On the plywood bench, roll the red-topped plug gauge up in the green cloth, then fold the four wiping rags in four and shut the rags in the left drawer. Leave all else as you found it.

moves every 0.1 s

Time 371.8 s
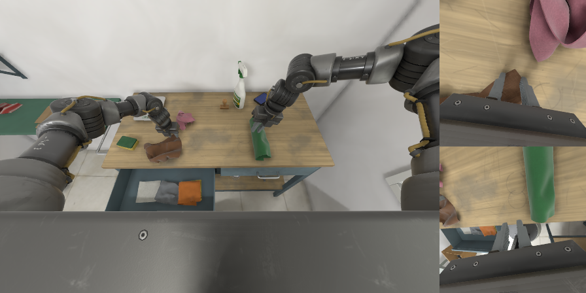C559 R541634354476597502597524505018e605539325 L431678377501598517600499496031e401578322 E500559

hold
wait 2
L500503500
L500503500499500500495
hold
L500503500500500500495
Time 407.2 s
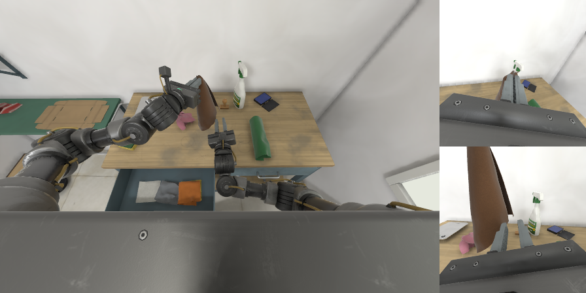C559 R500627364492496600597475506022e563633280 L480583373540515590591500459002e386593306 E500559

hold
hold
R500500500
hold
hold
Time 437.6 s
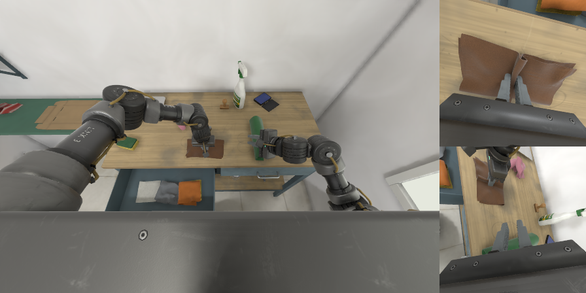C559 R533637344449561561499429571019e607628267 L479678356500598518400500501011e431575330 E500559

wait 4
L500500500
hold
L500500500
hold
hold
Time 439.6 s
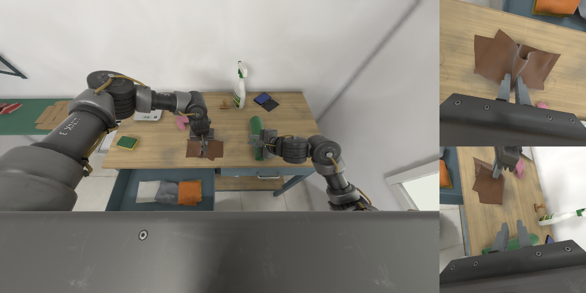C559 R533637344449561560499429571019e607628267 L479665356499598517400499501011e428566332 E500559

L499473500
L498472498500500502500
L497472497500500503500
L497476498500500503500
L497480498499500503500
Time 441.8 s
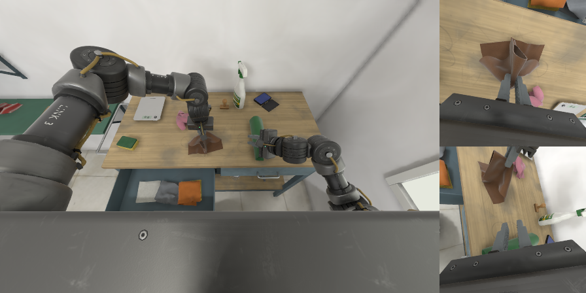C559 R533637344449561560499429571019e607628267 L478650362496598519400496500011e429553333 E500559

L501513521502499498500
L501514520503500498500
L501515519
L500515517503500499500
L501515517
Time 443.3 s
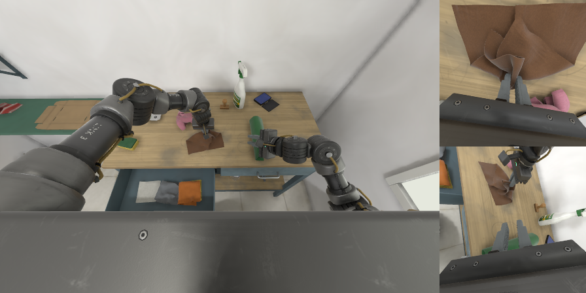C559 R533637344449561560499429571019e607628267 L478673382499596527400499499011e439571331 E500559

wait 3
L500500500
hold
hold
R499500500 L500500500500500500510
R498500501499501500500
R497500502498501500500 L500499499500500500518
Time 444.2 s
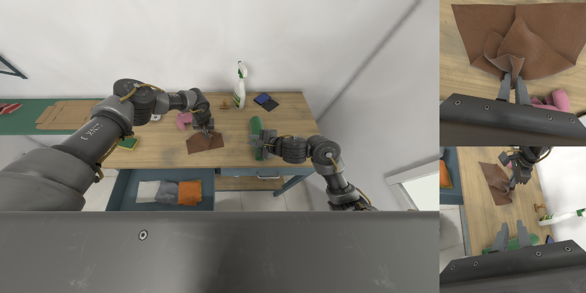C559 R533637344449562560499430571019e606628267 L478673382499596527400499499016e440572331 E500559

R495501504496503500500 L499495499500499500500
R493504505494504501504e500492521 L499489499499497499507
R488507507491506501500e500489529 L498480499498493497500
R486511508489508501500e498485534 L498474498498490495500
R484512509488510501500e493484537 L496476497498486494500
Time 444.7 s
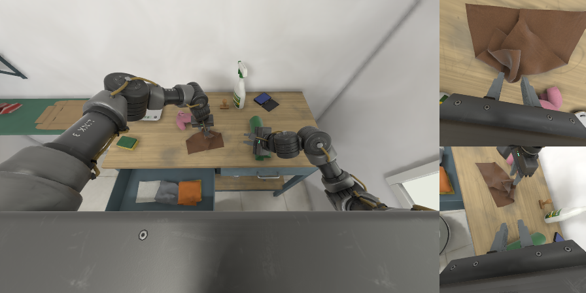C559 R528639347454568557507439579023e605624279 L478665382501597525400503491036e435567332 E500559

R484513509488510501504e492484535 L494484494496483494500
R485512509489508501500e492484532 L493491493495481495500
R488512508490507501500e493485527 L493496492495481496500
R490511506492506501500e493488522 L492500490494481496500
R491509505493505501500e492491518 L492499488494481496500
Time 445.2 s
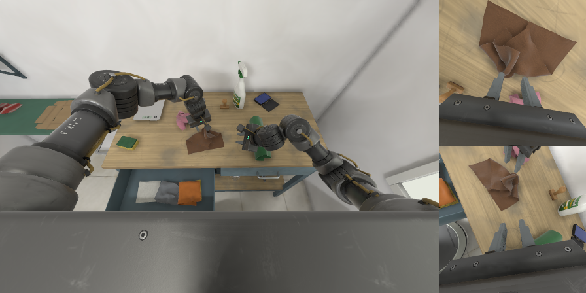C559 R522646351460577550520454587027e601617293 L474661378502598519409509460036e429566332 E500559

R492508504493505501500e491492515 L491499487495481496500
R492508504494504500504e491492514 L490499487495481497500
R492508504494504500500e492492513 L491500487494481497500
R493507505495504501500e493493512 L492500487494481497500
R494507505495504501500e494493510 L492500487494481497500
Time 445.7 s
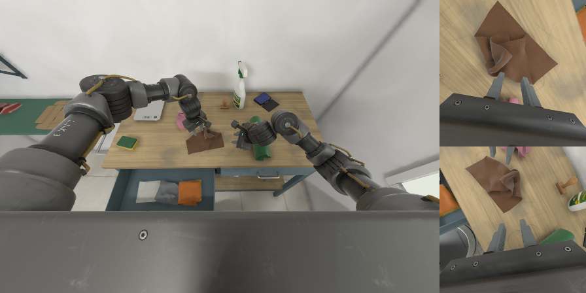C559 R518650354463581545527463589031e598613300 L470661371503599510428509431036e424568331 E500559

R494507504495504501506e494494510 L492499487495481496500
R494507503495504500500e494493510 L492499488495481496500
R494507503495503500500e494494509 L492500487494481496500
R494507503496503500500e494494509 L493500488494481496500
R494507504496503501500e494495508 L494500488494481497500
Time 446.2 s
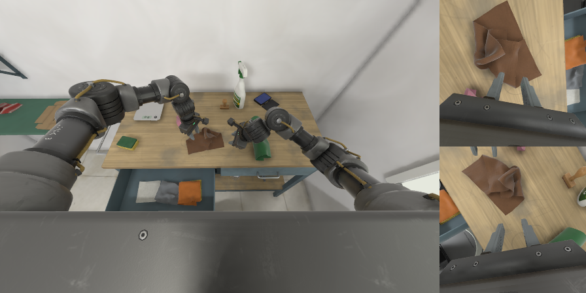C559 R515654356465585540533471590037e594610305 L466661365508600503456506410036e416571329 E500559

R494507504496504501500e492496507 L495500489494481497500
R494507503495504501500 L496499490495481496500
R493508503495504500500 L496500491496481496500
R493507504496503500500 L496500492498481496500
R492507504496503501500 L497501493500480496500
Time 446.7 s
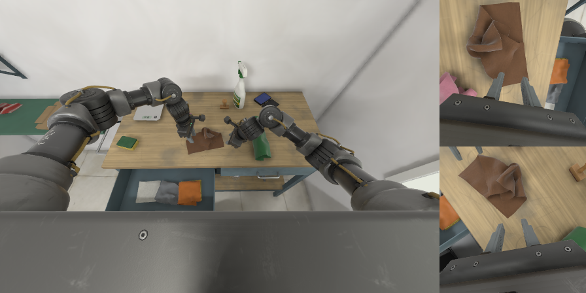C559 R511657358466587535539478590037e589609308 L464661360514599499488501401036e409575326 E500559

R493508503495503501500 L497502494501480496500
R493508503495504501500 L498503494502480496500
R493508503496504500500 L498503494502480496500
R493508504496504500500 L497504494502481496500
R492508503496503500500 L498504495502481496500
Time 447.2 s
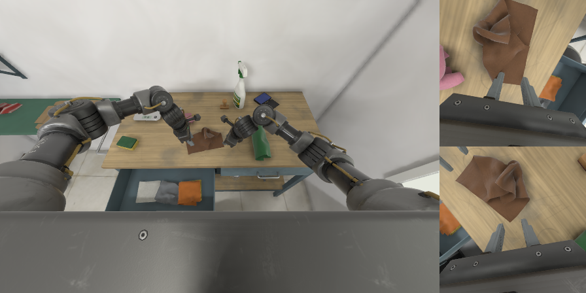C559 R508662359468590531545486588037e584609309 L463662357520598508523503403036e399580320 E500559

R493508503496503501500 L497506495502480496500
R493508503496503501500 L498507495502480496500
R494508503496503501500 L498507496502480496500
R493508503496503500500 L498507496502480496500
R493507503497503500500 L498508496502480496500e491509490
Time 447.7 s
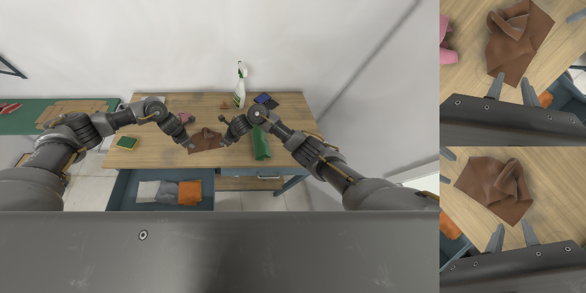C559 R504666361468591526549493587037e578609311 L462665355522596519555504417036e394587315 E500559

R493507503497503500500 L498508496502481496500
R494508503497503501500 L498508496502481496500
R494508502496503501500 L499508496502481496500
R495507502497502500500 L499508497501483496500
R495506502498502500500 L500507498501485497500
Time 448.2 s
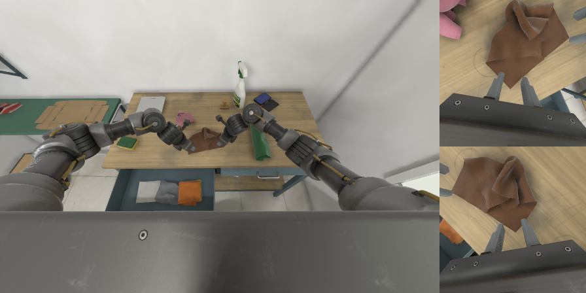C559 R501670363469592522553498585037e573609312 L461670353520594529579501439036e391592310 E500559

R496505501498501500500 L499506499501489498500
R498503501 L500504499501493499500
L500501499501496499500
R500500500
hold
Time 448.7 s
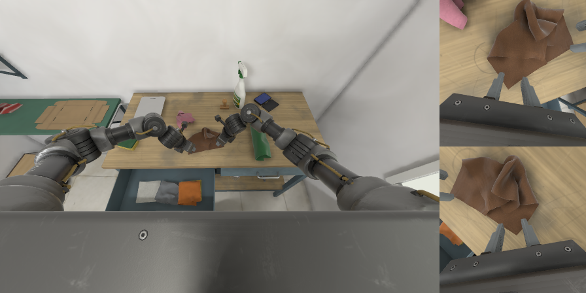C559 R500671363469593520554500584037e571608312 L461671353519593532586500450036e390595308 E500559

L500500500
hold
hold
R500502500500501500500 L500501500500499500500
R500504500500502500500 L499503500500498500500
R500507500500502500500 L498507500500497500500
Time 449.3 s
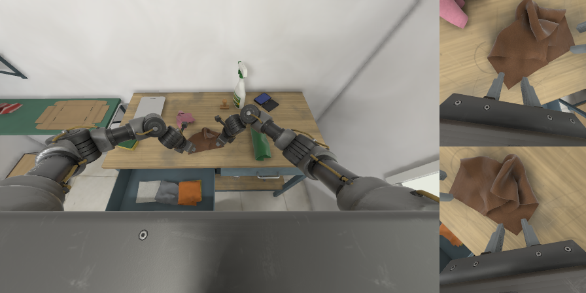C559 R500672363469593521555500583037e571609312 L460672353518593533587500451036e390595308 E500559

R501509501500503500500 L498510501500495500500
R501511501500503500500 L498512501500494500500
R500511501500503500500 L497511501500494500500
R500509501500503500500 L497508501500495500500
R500506501 L498506500
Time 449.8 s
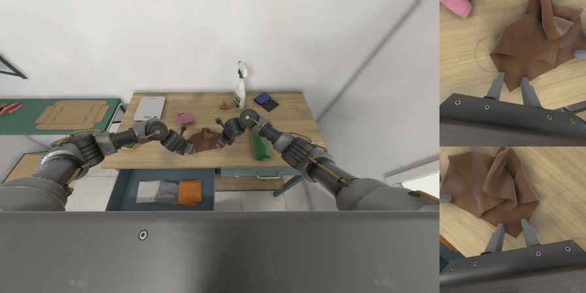C559 R500677364470593522559500581037e570611310 L459677354515593534591500459036e391598306 E500559

L500503500500498500500
hold
hold
hold
L500500500
R500502500 L499501500
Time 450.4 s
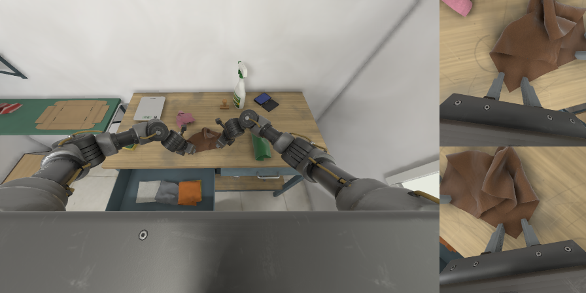C559 R500678364470593522560500580037e570611310 L459678354515593534592500460036e392599306 E500559

R500503500 L500503500
R500504499 L500503500
R500504499 L500503500
L500504500
hold
L500503500
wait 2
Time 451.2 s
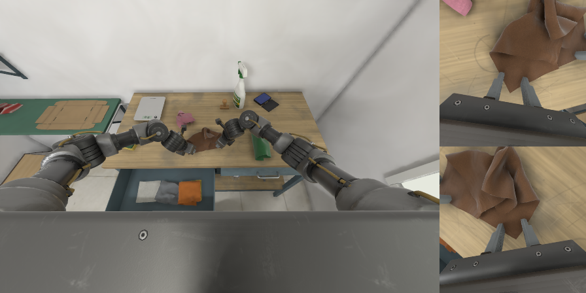C559 R500678364470593523560500580037e570611310 L459678354515593534592500460036e392599306 E500559

L500501500
R500503500500500500500
L500500500
L500498500
L501497500
L502497501
L504498500
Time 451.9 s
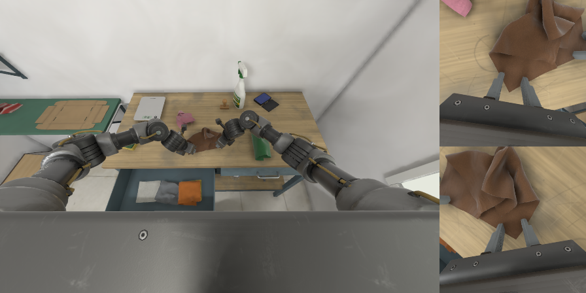C559 R500678364470593523560500580037e570611310 L459677354515593534592500460036e392599306 E500559

L505500500
L504502500
L502504500
hold
L500503500
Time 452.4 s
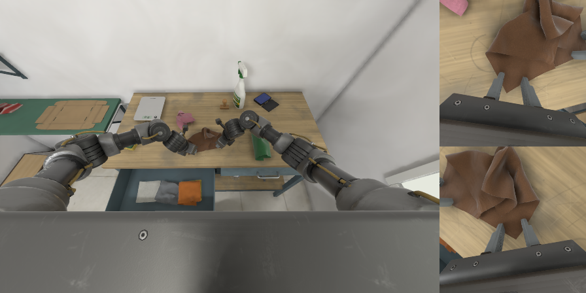C559 R500678364470593523560500580037e570611310 L461678354515593534592500460036e393600307 E500559

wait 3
R500504500
L500503501
R500503499
hold
hold
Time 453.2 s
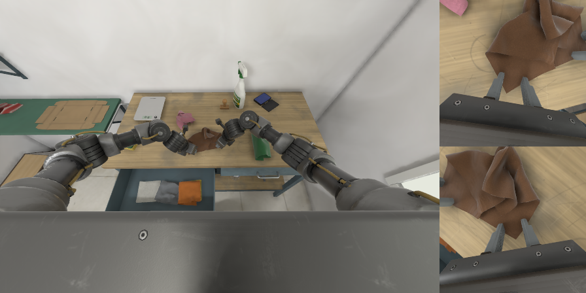C559 R500678364470593523560500580037e570611310 L461678354515593534592500460036e393600307 E500559

R501504500
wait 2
R500504500499500500493 L500503501500500500493
hold
R499503501500500499490 L500503502500500500490
R499503501500500499492 L500503502499500500493
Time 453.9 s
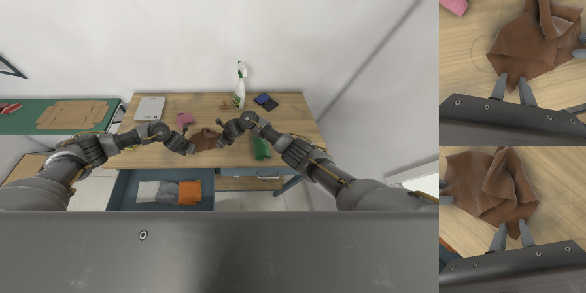C559 R499678364470593523560500580022e570611310 L461678354515593535592500460022e393600307 E500559

R499504501500500500490 L500503502499500500490
R499504502 L500503502
R499503502500500500492 L501503502500500500493
L501503503
R500504501499500499495 L500503502500500500495
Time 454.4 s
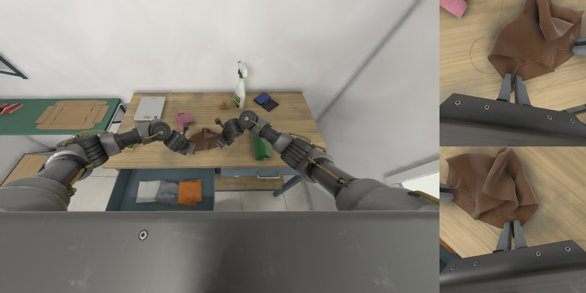C559 R499678365470593523560500580002e570611310 L461678355515593534592500460004e394600307 E500559

R500504501 L500504502500500500495
hold
R500503501500500500500 L499503501
hold
hold
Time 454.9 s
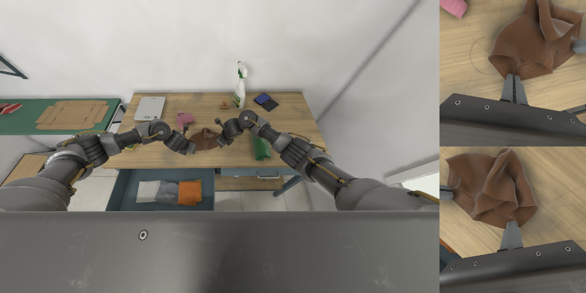C559 R499678365470593523560500580000e569611311 L461678355515593534592500460002e394600307 E500559

hold
hold
hold
R501504501
hold
hold
L500504501
hold
R500503501
L499503501
R500504501
hold
hold
R501503500
L499504501
hold
R501504501
L499503501
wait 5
R501503500 L500504501
hold
hold
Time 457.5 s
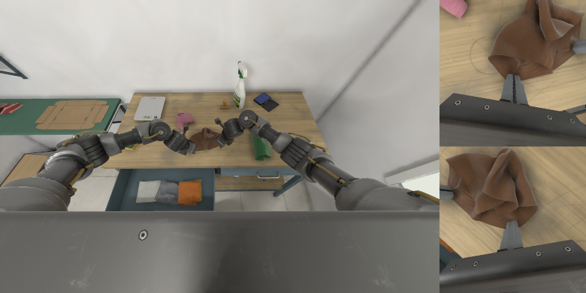C559 R499678365470593523560500580000e569611311 L461678355515593534592500460002e394600307 E500559

R501504501 L499503501
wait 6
R501503500
L499504501
hold
R501504501
L499503501
hold
hold
hold
hold
hold
L499504501
R501503500
hold
hold
hold
R500502501 L499503501
R500501501 L499501501
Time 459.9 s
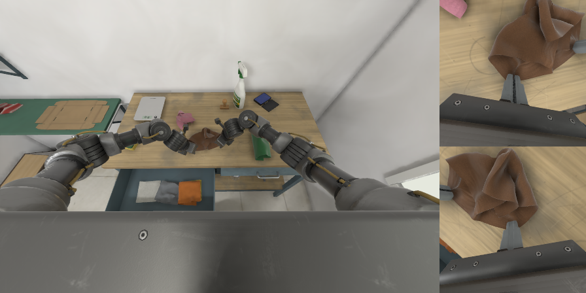C559 R499678365470593523560500580000e569611311 L461678355515593534592500460002e394600307 E500559

R501498501 L499498501
R501495500 L499495501
R500492500 L500492500
R500491500 L501491500
R500493500 L500494499
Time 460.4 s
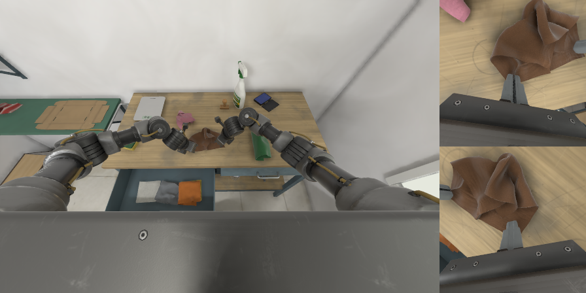C559 R499676364470593522560500580000e569610311 L461676355515593534592500460002e394599307 E500559

R500496500 L500496500
R500498500
hold
hold
hold
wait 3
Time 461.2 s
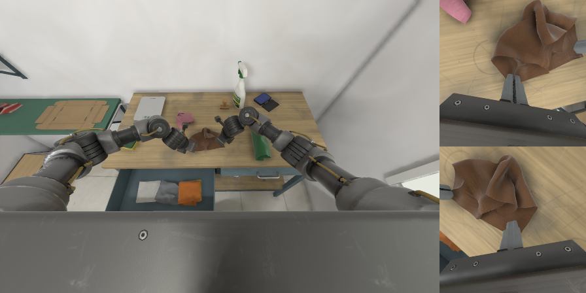C559 R499674364470593522560500580000e570610311 L461675355515593534592500460002e394598307 E500559

R500500499499499499514
R501501499498498498500
R501501498498497497530
R501501498498497497500
R500502498498497497518
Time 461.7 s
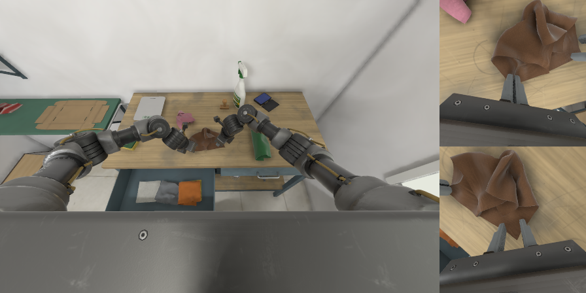C559 R499675364473594519557500582030e568608312 L461675355515593534592500460002e394598307 E500559

R500502499498498498500
R500504499
R501505499
R501507499
R501506500
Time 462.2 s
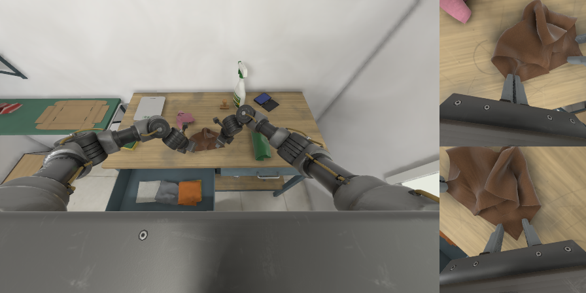C559 R499677363474595517555500583040e566608313 L461675355515593534592500460002e394598307 E500559

hold
R500501500
R500500500500499500500
R500500500
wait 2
R500501500
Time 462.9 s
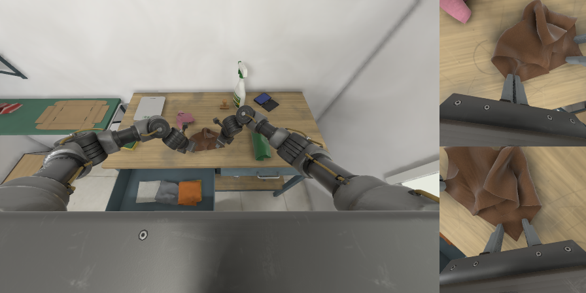C559 R499678363474595517555500584040e566608313 L461675355515593534592500460002e394598307 E500559

R500502500
R500503499
R500503500
R500504500
hold
